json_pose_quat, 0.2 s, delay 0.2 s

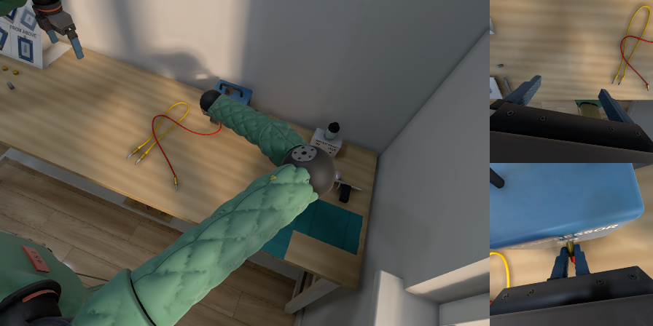R 904 33 35, 48 11 -87, 23 -97 0, 13. L 628 463 305, 0 0 -100, 0 -100 0, 110. Base. Camera 210 -423 952, 51 24 -82, 56 -82 11
{"right": {"position": [0.904, 0.033, 0.035], "rotation": [0.028, -0.961, -0.111, -0.252], "gripper": 0.013}, "left": {"position": [0.628, 0.463, 0.305], "rotation": [0.001, 1.000, 0.000, -0.002], "gripper": 0.110}, "base": [0.000, 0.000, 0.000]}

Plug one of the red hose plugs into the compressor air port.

{"right": {"position": [0.901, 0.033, 0.035], "rotation": [0.028, -0.961, -0.111, -0.251], "gripper": 0.035}, "left": {"position": [0.627, 0.463, 0.306]}}
